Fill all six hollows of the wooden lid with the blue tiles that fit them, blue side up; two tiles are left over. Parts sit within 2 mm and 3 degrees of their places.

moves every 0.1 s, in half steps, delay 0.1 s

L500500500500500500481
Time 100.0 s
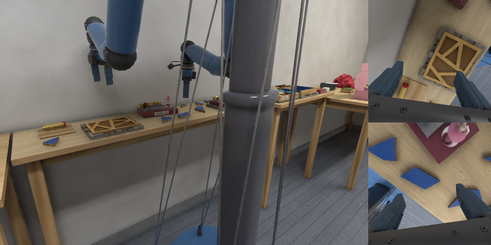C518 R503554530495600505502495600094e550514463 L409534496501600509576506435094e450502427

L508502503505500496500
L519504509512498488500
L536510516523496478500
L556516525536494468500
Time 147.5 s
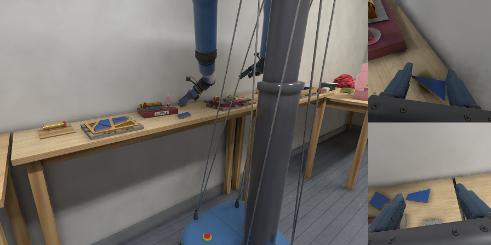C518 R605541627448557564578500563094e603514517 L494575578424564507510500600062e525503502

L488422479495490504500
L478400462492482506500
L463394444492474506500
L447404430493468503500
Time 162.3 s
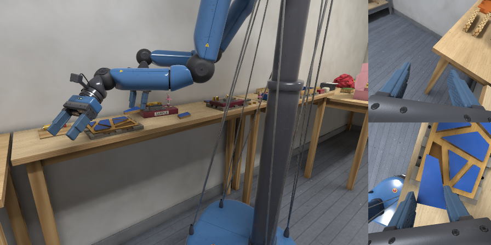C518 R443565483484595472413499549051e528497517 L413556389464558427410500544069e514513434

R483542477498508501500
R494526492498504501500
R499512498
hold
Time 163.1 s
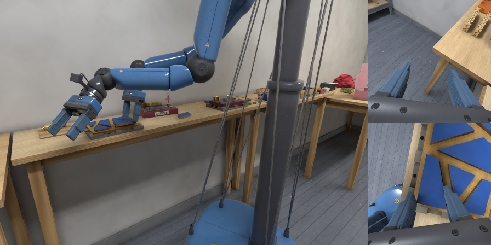C518 R440573478482594472416500554051e524493514 L413556389464558427410500544069e514513434

R498500501
R496500500
R497502499498500501500
R500504500
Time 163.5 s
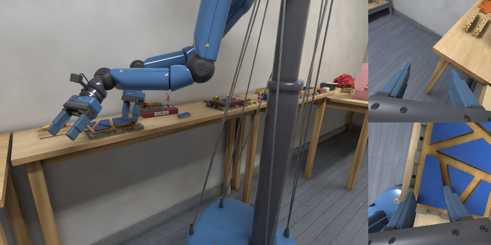C518 R439573478482594471416500554051e523492514 L413556389464558426410500544069e514513434

R501504502
R500504500
R500506500
R500506500
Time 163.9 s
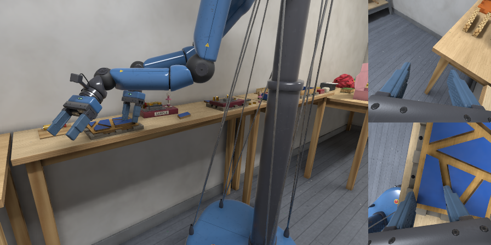C518 R439574478482594471416501554051e523492514 L413556389464558426410500544069e514513434

R500504500
R500504500
R500504500
hold
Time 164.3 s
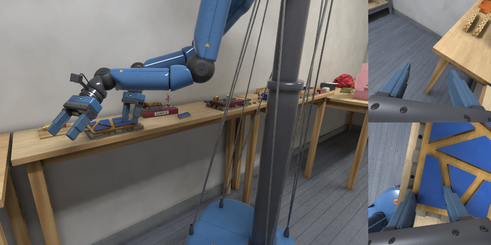C518 R439575478482594471416500554051e522491514 L413556389464558426410500544069e514513434

hold
R502502499500500500510
R502502499500500500507
hold
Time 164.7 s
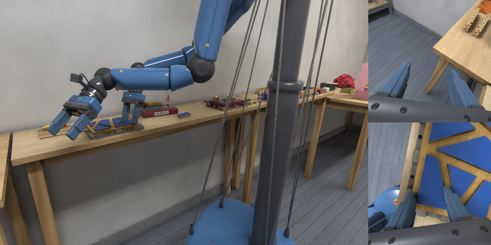C518 R439575478482594471416500554051e522492514 L413556389464558426410500544069e514513434

hold
hold
hold
R500496500
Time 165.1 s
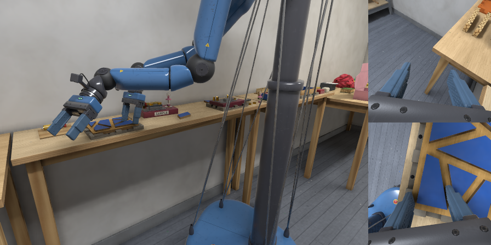C518 R439575478482594471416500554058e522492514 L413556389464558426410500544069e514513434

R500484500
R505462502
R513438505
R532426512
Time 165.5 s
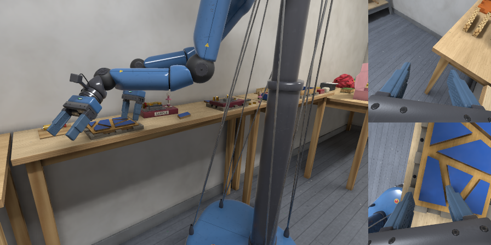C518 R440568479482594471416500554058e527496516 L413556389464558426410500544069e514513434

R555424519
R567432522
R559450519
R544470515
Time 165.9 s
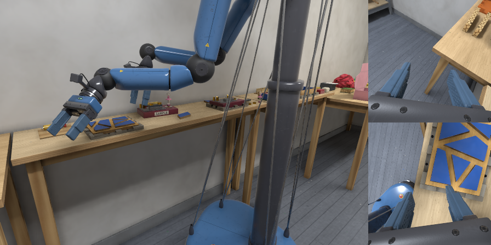C518 R453553483481594471416500554058e541505520 L413556389464558426410500544069e514513434

R524488509
hold
hold
hold
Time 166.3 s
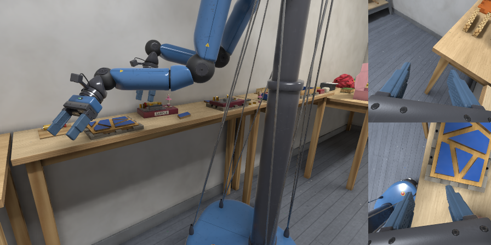C518 R456552484482594471416500554058e544506520 L413556389464558426410500544069e514513434

R500498500
hold
hold
hold
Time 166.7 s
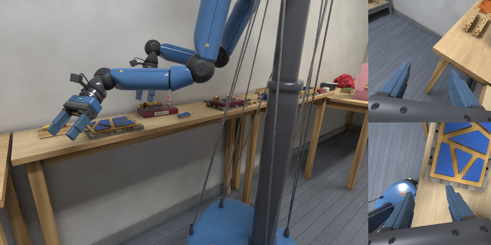C518 R456552484482594471416500554058e543506520 L413556389464558426410500544069e514513434

hold
hold
hold
hold
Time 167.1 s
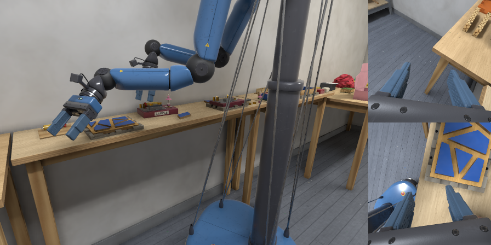C518 R456552484482594471416500554058e543506520 L413556389464558426410500544069e514513434

hold
hold
hold
hold
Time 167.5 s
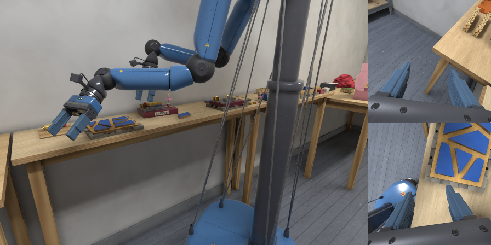C518 R456552484482594471416500554058e543506520 L413556389464558426410500544069e514513434

done
